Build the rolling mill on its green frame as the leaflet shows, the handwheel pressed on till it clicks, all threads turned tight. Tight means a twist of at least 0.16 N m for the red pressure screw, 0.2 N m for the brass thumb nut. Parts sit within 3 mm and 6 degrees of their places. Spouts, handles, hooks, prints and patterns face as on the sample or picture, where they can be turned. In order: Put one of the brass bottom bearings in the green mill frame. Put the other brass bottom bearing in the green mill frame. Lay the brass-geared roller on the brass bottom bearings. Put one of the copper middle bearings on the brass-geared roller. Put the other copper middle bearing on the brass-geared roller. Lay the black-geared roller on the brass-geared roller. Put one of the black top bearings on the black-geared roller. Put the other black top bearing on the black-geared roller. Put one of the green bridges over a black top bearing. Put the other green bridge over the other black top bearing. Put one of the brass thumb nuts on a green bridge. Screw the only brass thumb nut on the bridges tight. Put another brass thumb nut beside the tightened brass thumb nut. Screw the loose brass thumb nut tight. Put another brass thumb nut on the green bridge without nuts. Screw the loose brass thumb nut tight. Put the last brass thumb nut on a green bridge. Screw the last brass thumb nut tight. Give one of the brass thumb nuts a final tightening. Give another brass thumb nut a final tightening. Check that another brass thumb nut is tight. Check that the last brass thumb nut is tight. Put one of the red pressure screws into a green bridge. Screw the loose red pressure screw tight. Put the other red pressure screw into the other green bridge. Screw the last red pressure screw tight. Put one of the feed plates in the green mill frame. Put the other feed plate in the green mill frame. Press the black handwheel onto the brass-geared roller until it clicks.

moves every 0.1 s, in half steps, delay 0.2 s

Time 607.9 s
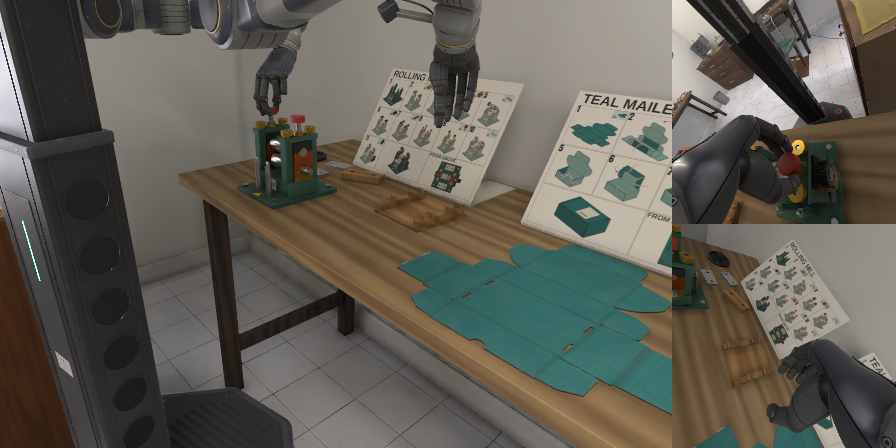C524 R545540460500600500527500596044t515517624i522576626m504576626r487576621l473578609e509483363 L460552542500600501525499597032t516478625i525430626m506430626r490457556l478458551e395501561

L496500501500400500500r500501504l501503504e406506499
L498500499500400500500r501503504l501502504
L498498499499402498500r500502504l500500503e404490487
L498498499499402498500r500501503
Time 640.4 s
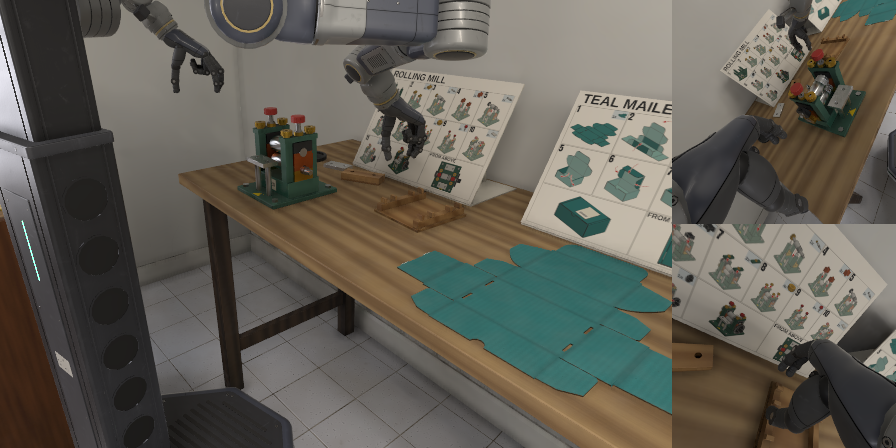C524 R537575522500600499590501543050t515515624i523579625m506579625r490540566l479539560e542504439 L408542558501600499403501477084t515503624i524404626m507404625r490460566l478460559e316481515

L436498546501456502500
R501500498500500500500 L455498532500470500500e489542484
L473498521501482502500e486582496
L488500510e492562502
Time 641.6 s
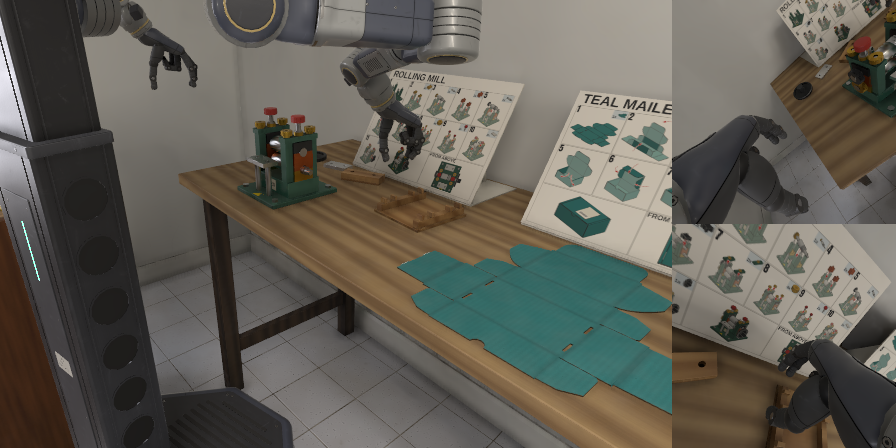C524 R536576524500600500591500541050t515515624i523579625m506579625r490540566l479539560e541505441 L393541570500600500417500444084t515503624i524404626m507404625r490460566l478460559e312493507

hold
B501499503
B502497512
B505494526
B509491540
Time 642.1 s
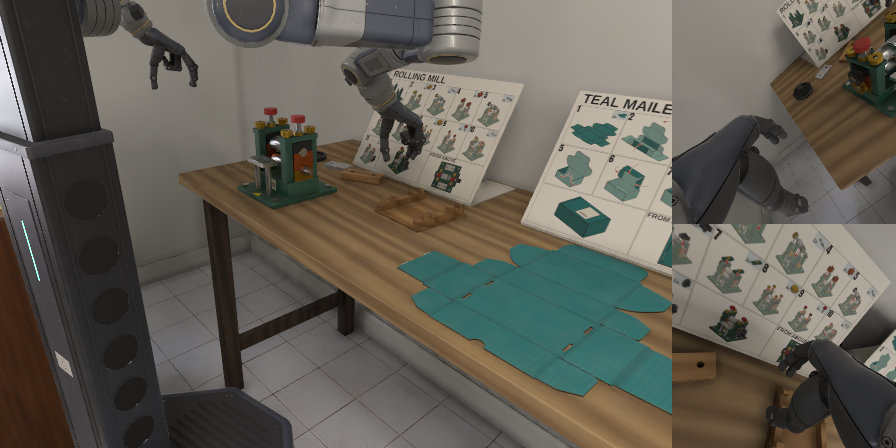C524 R537576524500600500591500541050t515515624i523579625m506579625r490540566l479539560e542505441 L393541570500600500417500444084t515503624i524404626m507404625r490460566l478460559e312493507

B512488552
B513485562
B514484568
B515484571
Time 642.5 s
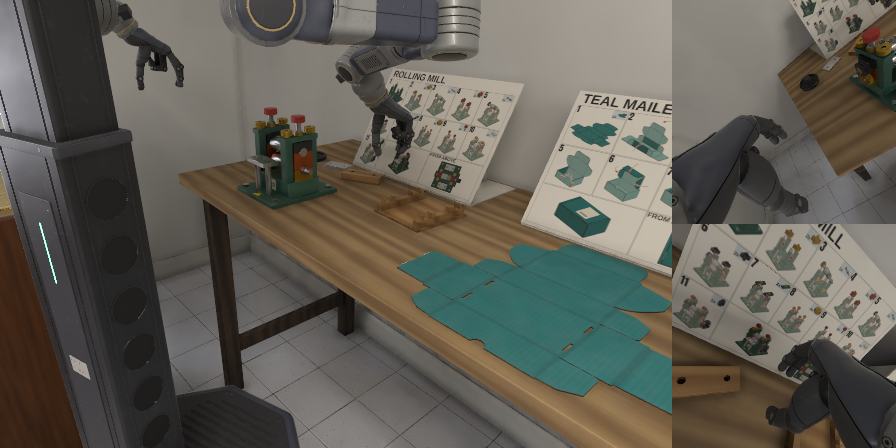C524 R530576541500600500584500554050t515515624i523579625m506579625r490540566l479539560e547505463 L381541567500600500426500433084t515503624i524404626m507404625r490460566l478460559e309493490

B516484571
B515484569
B514485563
R501500498 B512488554
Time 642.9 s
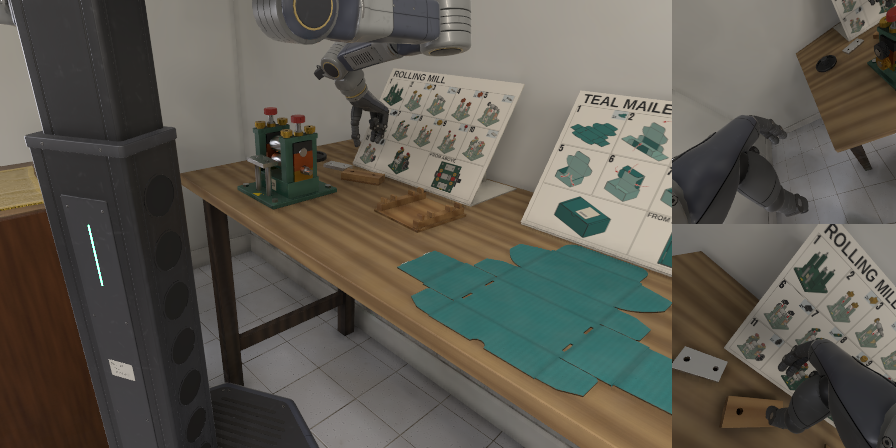C524 R515576565500600500571500571050t515515624i523579625m506579625r490540566l479539560e548505493 L365541558500600500442500419084t515503624i524404626m507404625r490460566l478460559e310493468

B509491542
B506493529
B503496515
hold
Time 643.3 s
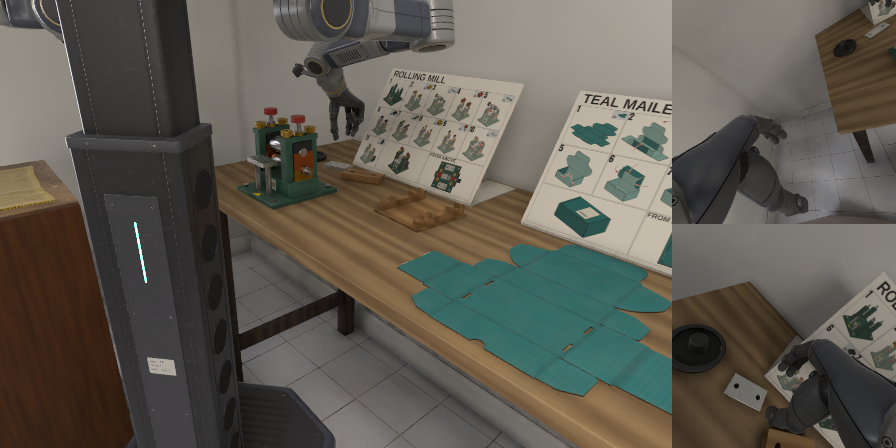C524 R502576580500600500559500580050t515515624i523579625m506579625r490540566l479539560e546505511 L354541550500600500455500411084t515503624i524404626m507404625r490460566l478460559e314493454

hold
hold
hold
hold
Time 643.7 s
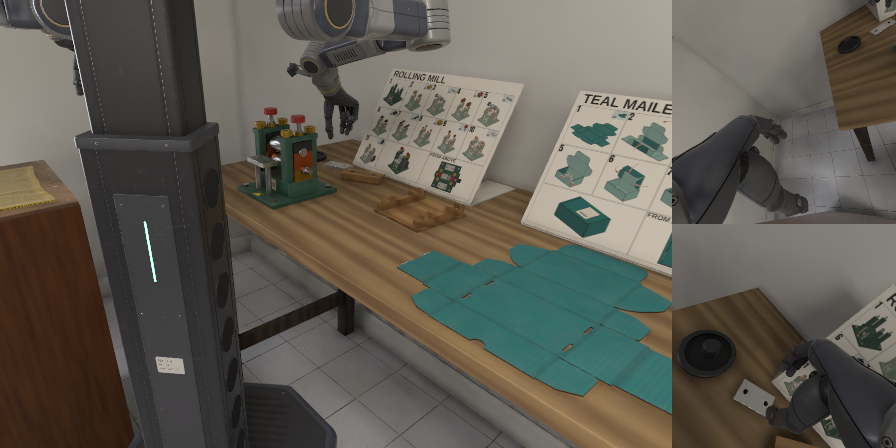C524 R500576581500600500558500581050t515515624i523579625m506579625r490540566l479539560e546505512 L353541549500600500456500410084t515503624i524404626m507404625r490460566l478460559e314493453

hold
hold
R501500498
R501512498
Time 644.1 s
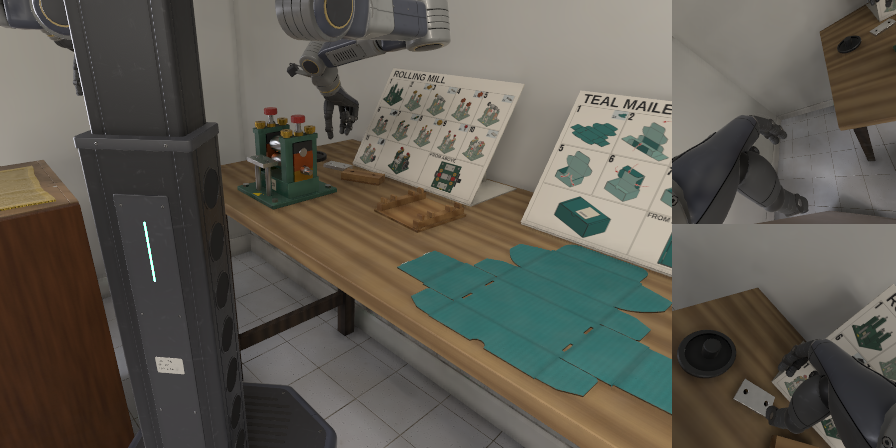C524 R500576581500600500558500581050t515515624i523579625m506579625r490540566l479539560e546505512 L353541549500600500456500410084t515503624i524404626m507404625r490460566l478460559e314493454

R501530498
R501548498
R501558498e490530503
R503552495e490524503
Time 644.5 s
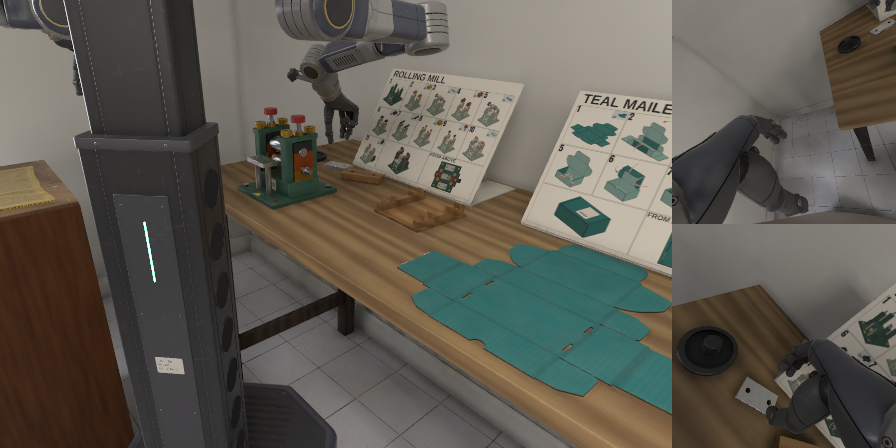C524 R500582581500600500558500581050t515515624i523579625m506579625r490540566l479539560e545509512 L353541549500600500456500410084t515503624i524404626m507404625r490460566l478460559e314493454

R501536496
R501518498
hold
hold
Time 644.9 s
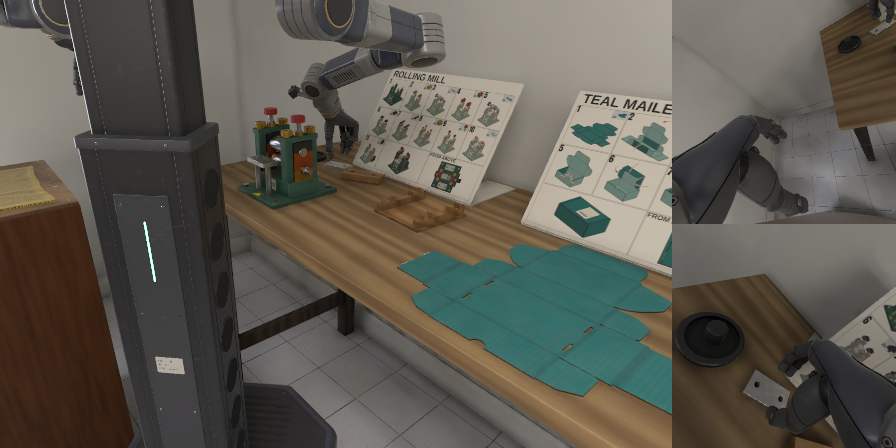C524 R501591581500600500558500581050t515515624i523579625m506579625r490540566l479539560e544513512 L353541549500600500456500410084t515503624i524404626m507404625r490460566l478460559e314492454

hold
R501512498
R501526498
R499532498502502499500
R499528498
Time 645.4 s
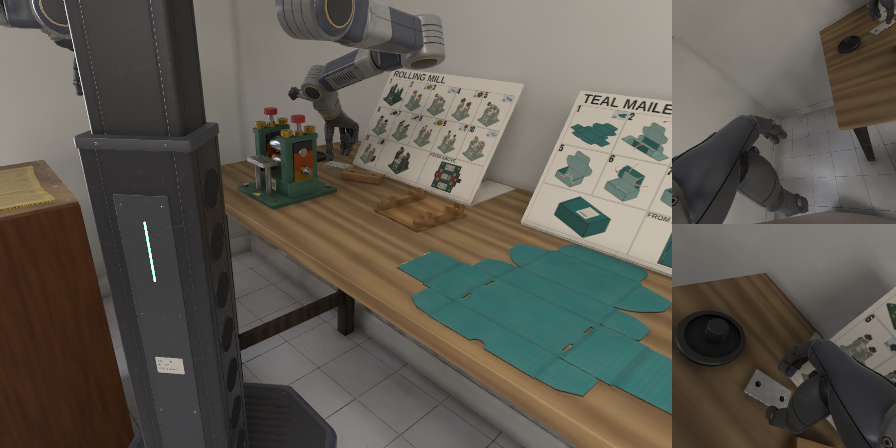C524 R501592581500600500558500581050t515515624i523579625m506579625r490540566l479539560e544513512 L353541549500600500456500410084t515503624i524404626m507404625r490460566l478460559e314492454

R501518498500500500500
hold
hold
hold
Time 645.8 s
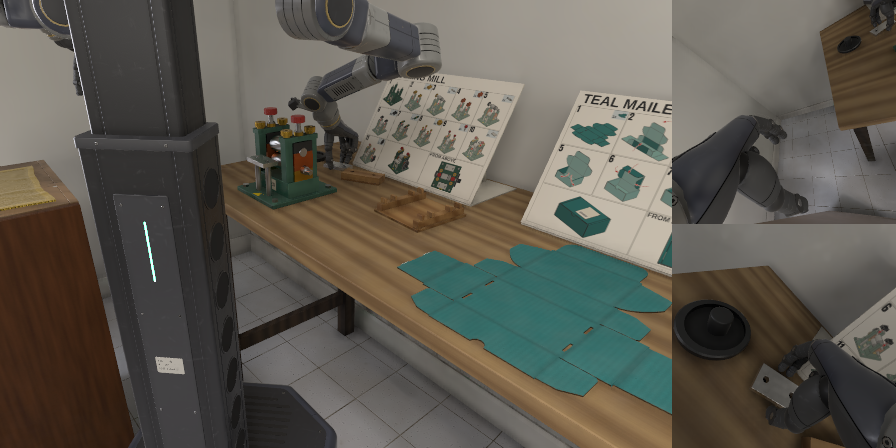C524 R501598581500600500559500581050t515515624i523579625m506579625r490540566l479539560e542517512 L353541549500600500456500410084t515503624i524404626m507404625r490460566l478460559e314492454

Rt500505500i500495500m500495500
hold
Rt500505500i500495500m500495500
Rt500504500i500495500m500495500
Rt500504500i500495500m500495500
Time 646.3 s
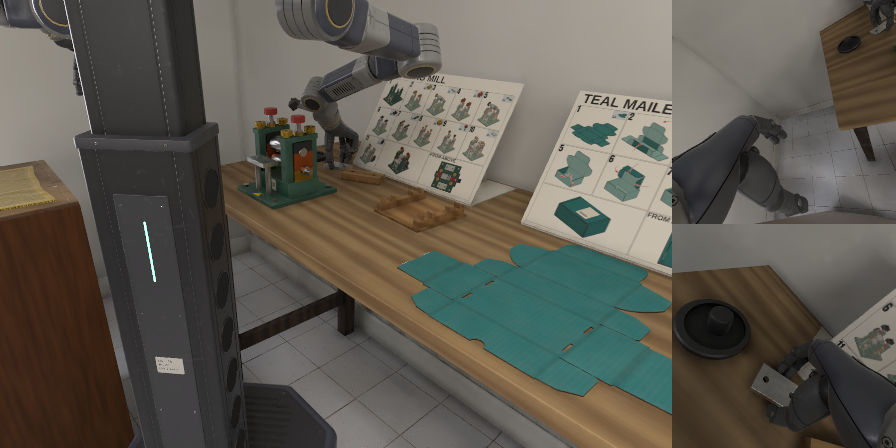C524 R501598581500600500559500581042t515519624i523575625m506575625r490540566l479539560e542517512 L353541549500600500456500410084t515503624i524404626m507404625r490460566l478460559e314492454

Rt500499500i500498500m500498500
Rt500506499i500498499m500498499l500500499
Rt501514497i500495499m500495498r500500497l500500497
Rt502519496i499493499m500493498l501500497
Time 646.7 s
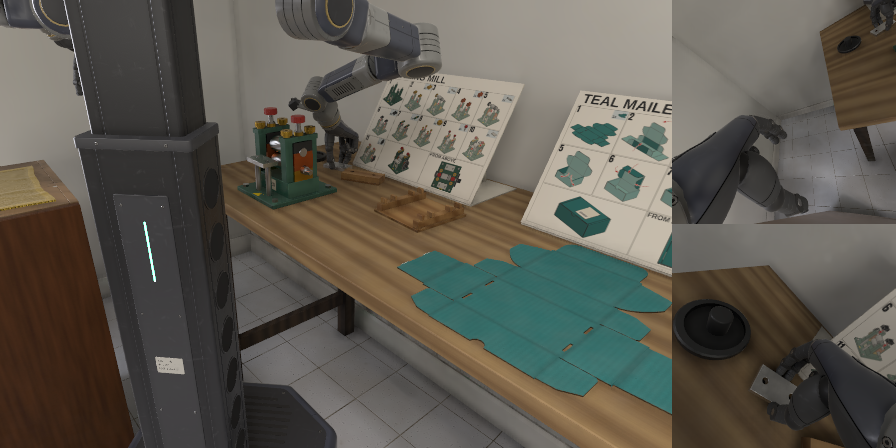C524 R501598581500600500559500581038t515519625i524572626m506572626r490540566l479539560e542517512 L353541549500600500456500410084t515503624i524404626m507404625r490460566l478460559e314492454

Rr500500497
R499490496t501517496i499491498m499491497r500500497l501501498e499492504
R498474494i499490498l501500498e505482503
R491458478500504500500t501512497m500492498r500500497l500500498e508478500
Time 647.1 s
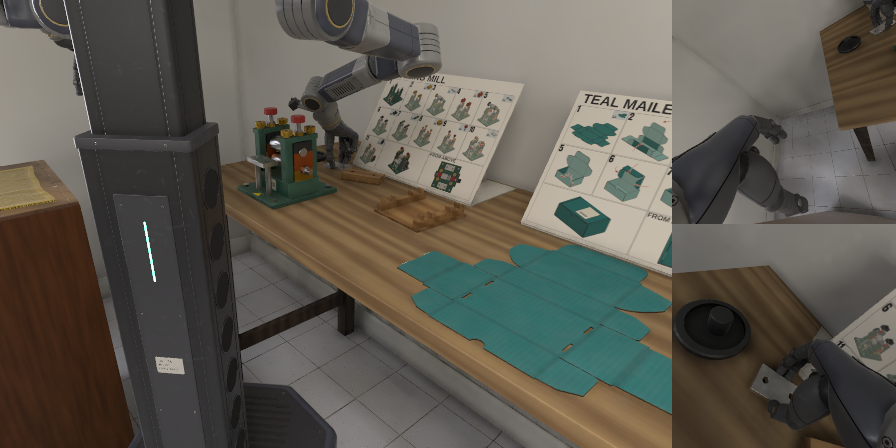C524 R501597581500600500559500581029t515526623i523570625m506570625r490540562l479540556e542516512 L353541549500600500456500410084t515503624i524404626m507404625r490460566l478460559e314493454

R481442456500508500500t502515497r500500497l500500498e508476500
R471434438500512500500e508476500
R469432430500514500500t502517496i500493499m499493499r499501498l500501498e506480500
R468434428500514500500t502517495i500492498m499492498l500501498e501484504
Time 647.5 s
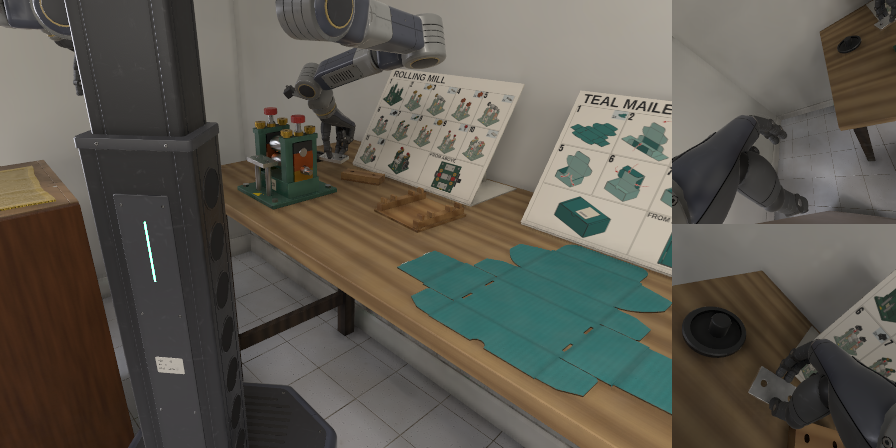C524 R496585572500600500563500578028t515526624i523568625m507569625r491540559l479540554e544511512 L353541549500600500456500410084t515503624i524404626m507404625r490460566l478460559e314493454

R466436429498514501500e493488511
R466438427498514501500t500507498i499494499m500494498r500501499l500501498e486486517
R465440423498514501500t500502500r500501499e479490521
R471458438500512500500t498490505i501502502m501500503r500499509l501498508e478484523
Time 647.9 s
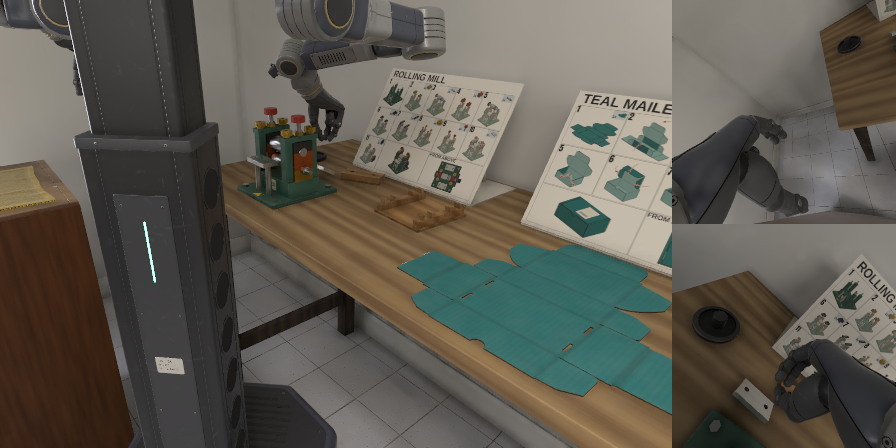C524 R490573559500600501570500572004t517542620i523560623m506561623r490541557l478541552e544509513 L353541549500600500456500410084t515503624i524404626m507404625r490460566l478460559e314493454

R486484469t499491504i501502502m501501503
R498498492t499496503i501500501m500499502
Rt500502501i500497500m500496500l500500502
R501500498500500500500t500504500i500496500m500495500
